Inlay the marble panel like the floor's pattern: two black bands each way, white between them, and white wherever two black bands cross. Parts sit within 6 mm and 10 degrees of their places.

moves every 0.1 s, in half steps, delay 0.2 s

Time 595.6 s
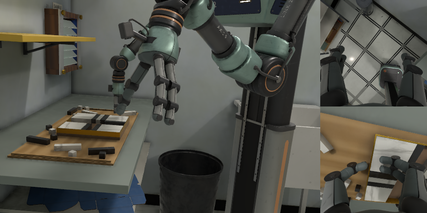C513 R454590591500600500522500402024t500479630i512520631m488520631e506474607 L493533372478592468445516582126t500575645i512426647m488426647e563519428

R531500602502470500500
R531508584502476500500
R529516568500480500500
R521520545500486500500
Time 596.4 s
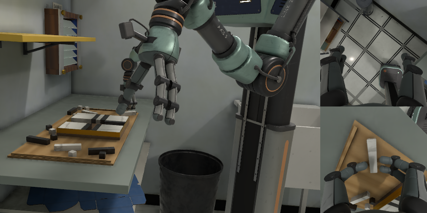C513 R463595625500600499555499416024t500479630i512520631m488520631e510474608 L493533372478592468445516582126t500575645i512426647m488426647e563519428

R502506500
R502514500
R502518498
R502514498
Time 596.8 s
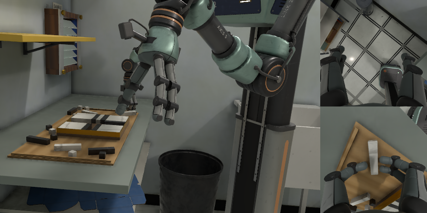C513 R463596625500600500555500416024t500479630i512520631m488520631e511476608 L493533371478592468445516582126t500575645i512426647m488426647e563519428

hold
R504500498
hold
Rt500507500i500494500m500494500
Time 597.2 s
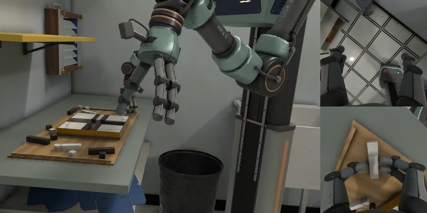C513 R463599625500600499555499416024t500479630i512520631m488520631e512481606 L493533372478592468445516582126t500575645i512426647m488426647e563519428

R502498500
Rm500494499
Rt500499499i500499499m500499499
Rt500502497i500497498m500497498
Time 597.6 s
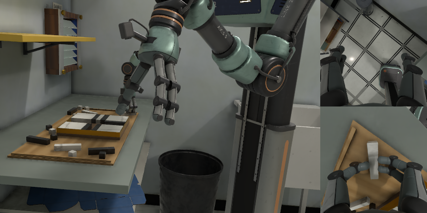C513 R463599625500600500555500416015t500483631i512516631m488516631e512481606 L493533371478592468445516582126t500575645i512426647m488426647e563519428

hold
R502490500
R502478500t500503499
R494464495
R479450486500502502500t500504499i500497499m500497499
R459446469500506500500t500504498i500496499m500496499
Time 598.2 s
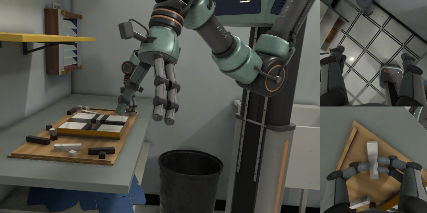C513 R463597625500600500555500416014t500483629i512515630m488515630e511478607 L493533372478592468445516582126t500575645i512426647m488426647e563519428

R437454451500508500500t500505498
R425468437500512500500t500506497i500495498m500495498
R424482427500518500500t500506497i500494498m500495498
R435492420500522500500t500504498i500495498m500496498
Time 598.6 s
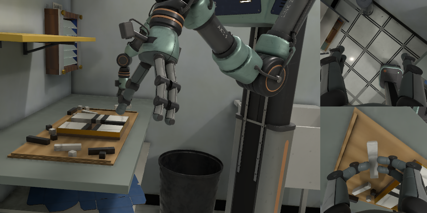C513 R454588619500600500552500414013t500484629i512515631m488514630e503467609 L493533371478592468445516582126t500575645i512426647m488426647e563519428

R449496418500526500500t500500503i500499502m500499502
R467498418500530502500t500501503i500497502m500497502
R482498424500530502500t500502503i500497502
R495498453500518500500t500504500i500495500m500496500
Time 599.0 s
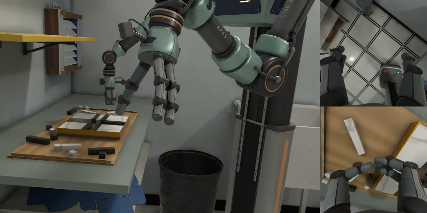C513 R439586602500600500537500407001t500490627i512509629m488509629e501477604 L493533371478592468445516582126t500575645i512426647m488426647e563519428

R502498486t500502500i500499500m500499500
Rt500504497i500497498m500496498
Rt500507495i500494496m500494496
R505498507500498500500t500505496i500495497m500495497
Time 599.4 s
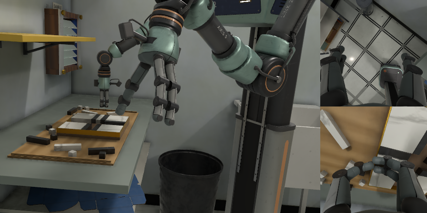C513 R437586592500600500524500403000t500492629i512505631m488506630e502482602 L493533371478592468445516582126t500575645i512426647m488426647e563519428

R510500519500492500500t500497500i500504500m500504500
R518506540500482500500t500487502i500512501m500513502
R528512570500472500500t500484503i500512501m500516502
R536518589500466502500i500513501
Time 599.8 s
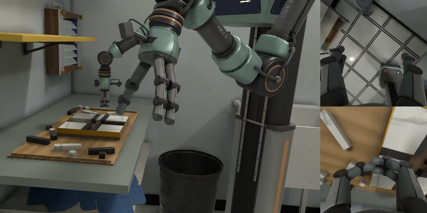C513 R437586594500600500527500404000t500495627i512504629m488504629e502481602 L493533372478592468445516582126t500575645i512426647m488426647e563519428

R538526593500464502500t500494501i500508501
R533528580500468500500t500498500
R522526555500476500500
R515518532502484500500
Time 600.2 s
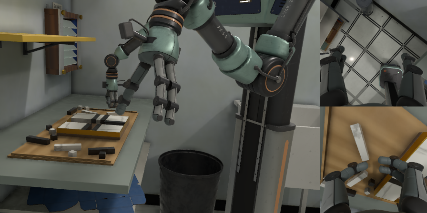C513 R444591612500600500549500413022t500480630i512518630m488519631e504480604 L493533372478592468445516582126t500575645i512426647m488426647e563519428

hold
R504498500
hold
hold
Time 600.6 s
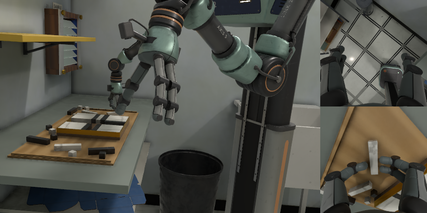C513 R447595620500600500559500419023t500479630i512520630m488520631e505485601 L493533371478592468445516582126t500575645i512426647m488426647e563519428

R502506500
R502514500
R502516498
R502514498
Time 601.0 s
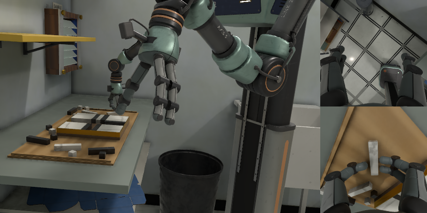C513 R447596620500600500559500419023t500479630i512520630m488520631e504486601 L493533372478592468445516582126t500575645i512426647m488426647e563519428

hold
R504500500
hold
Rt500507500i500495500m500495500
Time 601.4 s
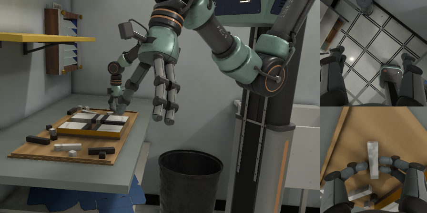C513 R447599620500600500559500419023t500479630i512520630m488520631e504489598 L493533371478592468445516582126t500575645i512426647m488426647e563519428

hold
Ri500495500m500495500
Rt500503500i500495500m500495500
Rt500500498i500498499m500498499
Rt500502497i500498498m500498498
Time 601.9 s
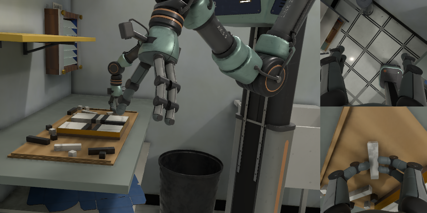C513 R447599620500600500559500419015t500484630i512516631m488516631e504489598 L493533371478592468445516582126t500575645i512426647m488426647e563519428

R502492500t500504497i500497498m500497498
R502480500
R501462492500502502500t500505498i500496499m500496499
R498448478500506502500
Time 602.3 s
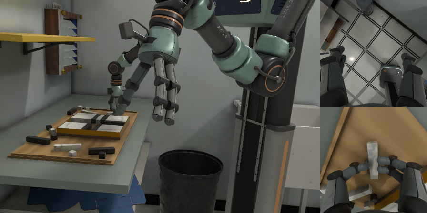C513 R447599620500600500559500419014t500484629i512515630m488515630e504489598 L493533371478592468445516582126t500575645i512426647m488426647e563519428

R497446453500512500500t500506497i500495498m500495498
R494452425498518500500
R495466403498526500500
R500484393498532498500t500508496i500494497m500494497
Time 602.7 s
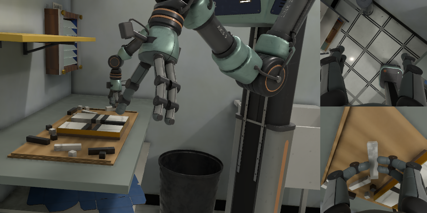C513 R446590615499600501555501417014t500484630i512515631m488515631e504477605 L493533372478592468445516582126t500575645i512426647m488426647e563519428

R504494392500538500500
R510496392500540500500t500509495i500493496m500493496
R518496395498538500500
R524496396498538500500
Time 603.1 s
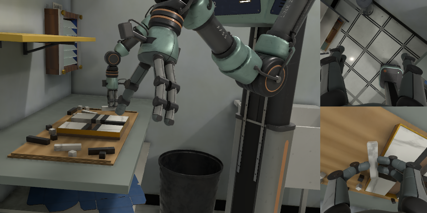C513 R445586593500600500535500406014t500484630i512515631m488515631e502473606 L493533371478592468445516582126t500575645i512426647m488426647e563519428

R529500401498536500500t500510494i500491496m500492496
R533508403500530500500
R529512419500522500500
R522510446500514500500
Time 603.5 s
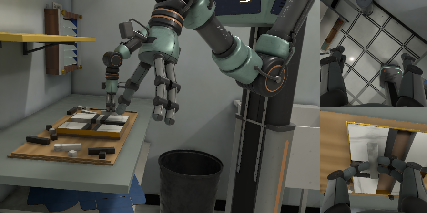C513 R450586571500600500508500400014t500484630i512515631m488515631e507483603 L493533371478592468445516582126t500575645i512426647m488426647e563519428

R516506470498508500500
hold
Rt500511493i500491495m500491496
hold
